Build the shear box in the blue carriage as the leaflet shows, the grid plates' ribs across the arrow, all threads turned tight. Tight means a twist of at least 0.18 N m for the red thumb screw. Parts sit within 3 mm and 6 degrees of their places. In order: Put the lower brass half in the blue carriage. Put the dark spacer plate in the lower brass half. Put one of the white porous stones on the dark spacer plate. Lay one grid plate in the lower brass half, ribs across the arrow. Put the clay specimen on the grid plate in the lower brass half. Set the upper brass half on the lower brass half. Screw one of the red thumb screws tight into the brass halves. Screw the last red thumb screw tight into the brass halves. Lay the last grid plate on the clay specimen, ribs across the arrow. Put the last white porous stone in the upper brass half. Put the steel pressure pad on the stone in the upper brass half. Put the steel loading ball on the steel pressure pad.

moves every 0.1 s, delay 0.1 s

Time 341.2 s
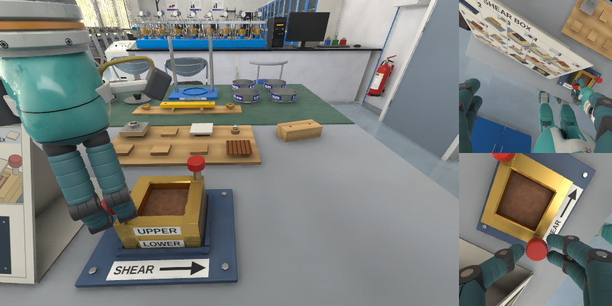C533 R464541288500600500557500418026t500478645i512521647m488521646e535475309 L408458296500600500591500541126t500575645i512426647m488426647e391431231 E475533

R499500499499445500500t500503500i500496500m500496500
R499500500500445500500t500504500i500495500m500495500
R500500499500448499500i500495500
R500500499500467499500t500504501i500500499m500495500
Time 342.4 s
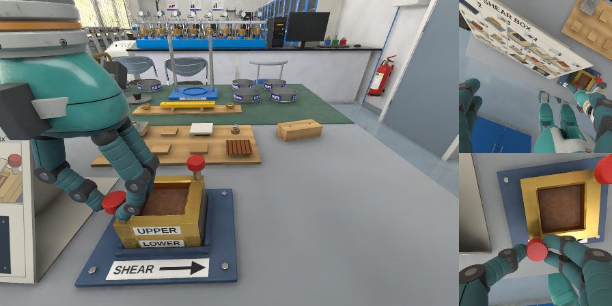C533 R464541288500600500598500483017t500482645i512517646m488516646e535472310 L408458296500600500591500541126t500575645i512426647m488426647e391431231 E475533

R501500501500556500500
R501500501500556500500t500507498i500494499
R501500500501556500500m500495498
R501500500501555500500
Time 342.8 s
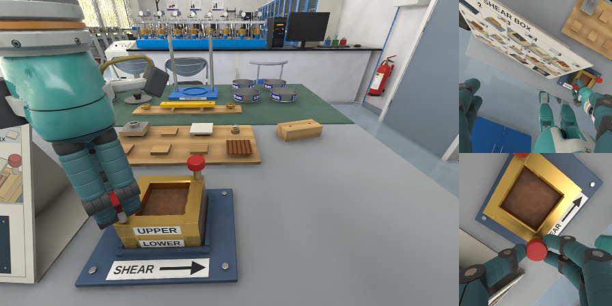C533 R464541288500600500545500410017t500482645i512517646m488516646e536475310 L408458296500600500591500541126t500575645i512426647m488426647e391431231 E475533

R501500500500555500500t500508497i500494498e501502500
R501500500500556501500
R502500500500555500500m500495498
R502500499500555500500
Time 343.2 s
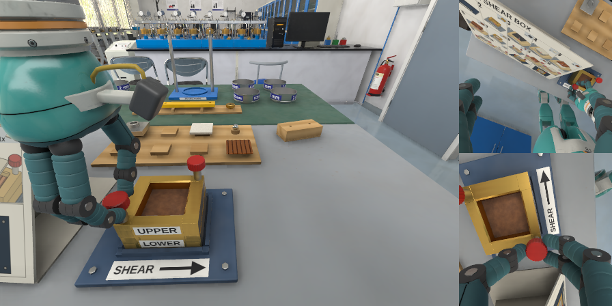C533 R465541288500600500464500407017t500482645i512516647m488516646e536477309 L407458296500600500591500541126t500575645i512426647m488426647e391431231 E475533

R501501499500556500500t500509497i500494498m500494498
R501500498500556500500
R501500498500555500500
R501501498501555500500
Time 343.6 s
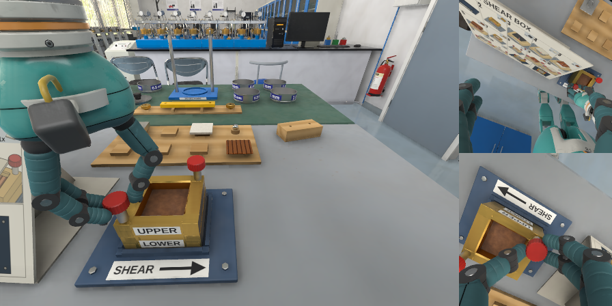C533 R465541288500600500411500454017t500482645i512516646m488516646e536479309 L408458296500600500591500541126t500575645i512426647m488426647e391431231 E475533

R500500498501555500500e500505499
R500500497500556501500
R500500497500556501500
R499501498500555501500
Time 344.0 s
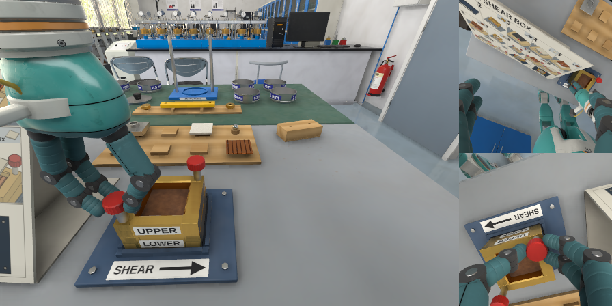C533 R465541288500600500406500534017t500482645i512517646m488516646e537482309 L408458296500600500591500541126t500575645i512426647m488426647e391431231 E475533

R499500498500555500500
R499500498500555500500e498507498
R498501498500556500500
R498500499500555501500
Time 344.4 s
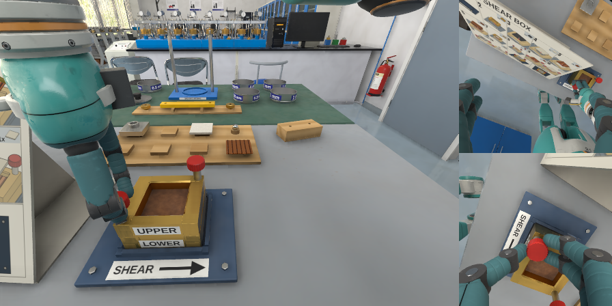C533 R465541288500600500461500592017t500483645i512517647m488516646e536486308 L408458296500600500591500541126t500575645i512426647m488426647e391431231 E475533

R498500499500555501500
R498501499500556500500
R498501500500556500500
R498500500501552500500t500506498i500494499m500495499e499508497
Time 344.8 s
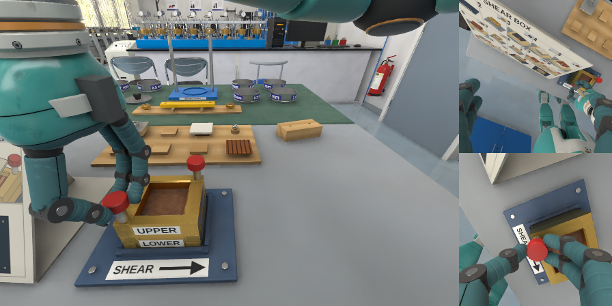C533 R464541288500600500542500591017t500483645i512517647m488516646e536491306 L408458296500600500591500541126t500575645i512426647m488426647e391431231 E475533

R499500500501532500500t500502499i500498499m500498499
R499501500500512500500t500499500i500501500m500501500
Rt500498500i500502500m500502500
Rt500497500i500503500m500503500
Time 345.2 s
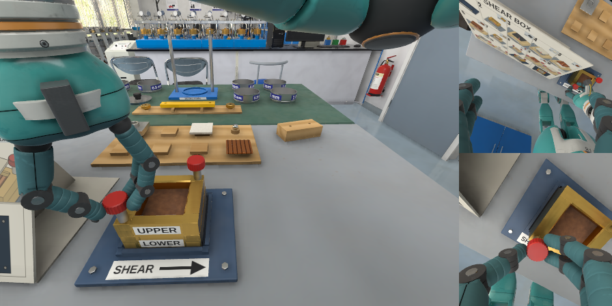C533 R464541288500600500580500560019t500482645i512518647m488518647e535493305 L408458296500600500591500541126t500575645i512426647m488426647e391431231 E475533

Rt500497500i500503500
Rm500502500
hold
R500500500500496500500t500499500m500501500
R500500500500477500500t500499500m500501500
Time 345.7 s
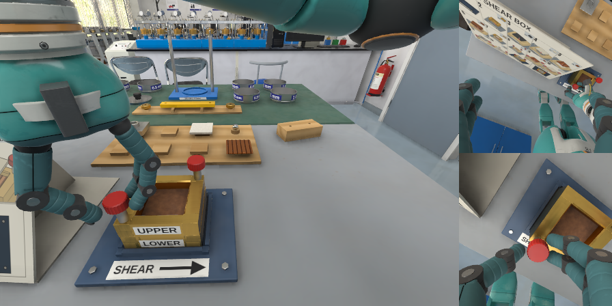C533 R464541288500600500580500560025t500479645i512522647m488521647e535493305 L408458296500600500591500541126t500575645i512426647m488426647e391431231 E475533

R501500500500457500500
R501499499500447500500
R501499500500445500500
R501500500500444500500e502487504
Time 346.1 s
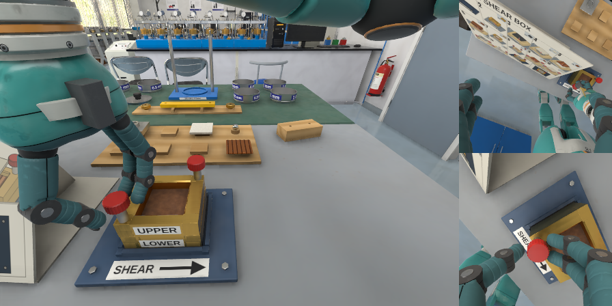C533 R464541287500600500538500592026t500478645i512522647m488521647e536490306 L408458296500600500591500541126t500575645i512426647m488426647e391431231 E475533

R501500500499444499500
R501500501500445499500
R501501501500445500500
R501500501499444500500
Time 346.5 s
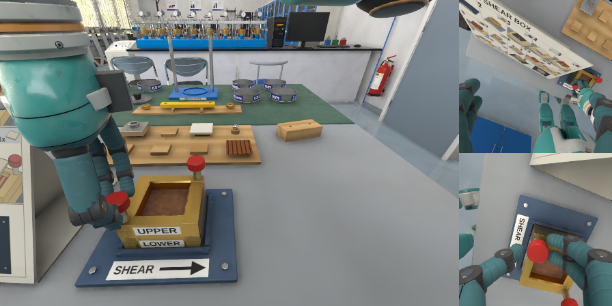C533 R465541287500600500458500591026t500478645i512522647m488521647e536486308 L408458296500600500591500541126t500575645i512426647m488426647e391431231 E475533

R501500501499445499500
R500500501500445499500
R500499501500445500500e500489502
R500500501500444500500
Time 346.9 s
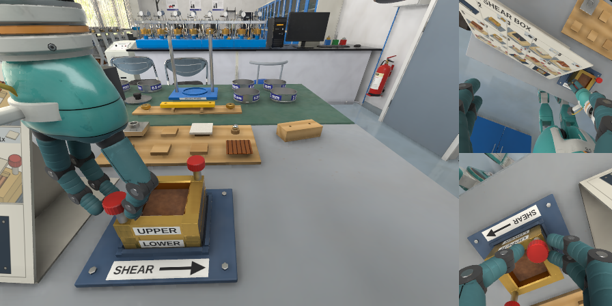C533 R465541288500600500402500520026t500478645i512522647m488521647e536481309 L408458296500600500591500541126t500575645i512426647m488426647e391431231 E475533

R500500501500444500500
R500500501499445499500
R499500501500445499500
R499500500500444500500
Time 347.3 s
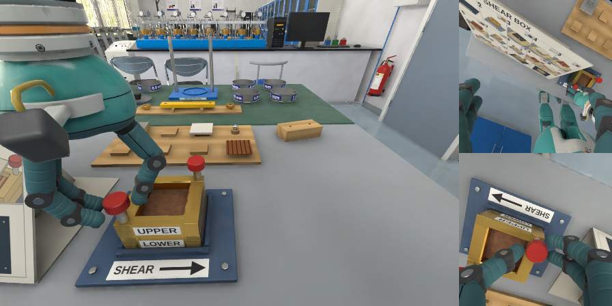C533 R465541288500600500419500442026t500478645i512522647m488521647e536478309 L408458296500600500591500541126t500575645i512426647m488426647e391431231 E475533

R499500500500444500500
R499500501500445499500e498491501
R499500500500445499500
R499500500499445500500
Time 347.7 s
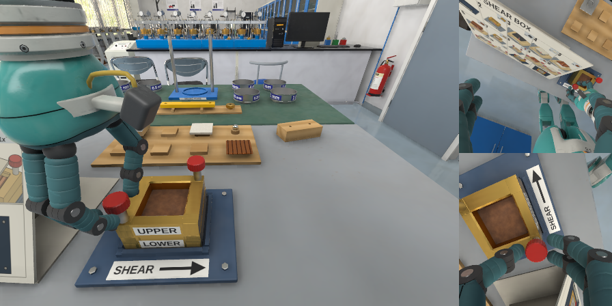C533 R464541288500600500478500402026t500478645i512522647m488521647e536476309 L408458296500600500591500541126t500575645i512426647m488426647e391431231 E475533

R499500500499444500500
R500500500500444500500
R500500499500445500500
R499500499500444499500e498493500
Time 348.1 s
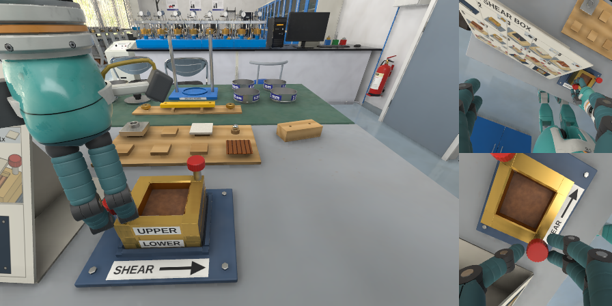C533 R464541288500600500565500424026t500478645i512522647m488521647e535474310 L408458296500600500591500541126t500575645i512426647m488426647e391431231 E475533

R499500499500444499500t500503501i500495500m500496500
R499500499500445500500t500504501m500495500
R500500499500448500500t500504500i500494500m500495500
R500500499500468500500t500501500i500498500m500499500
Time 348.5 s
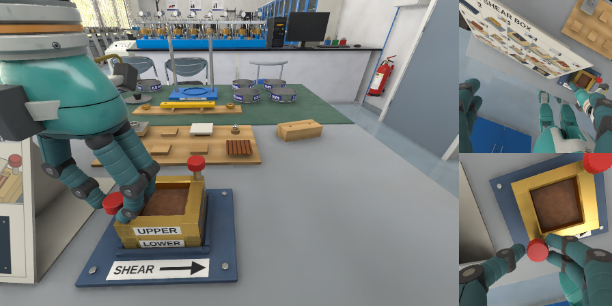C533 R464541288500600500599500487022t500480646i512519647m488519647e535472310 L407458296500600500591500541126t500575645i512426647m488426647e391431231 E475533

R500500500500488500500t500503499i500497499m500498499
Rt500507497i500494497m500495498
R500500500t500509496i500492496m500493497
R500500500500504500500i500493497
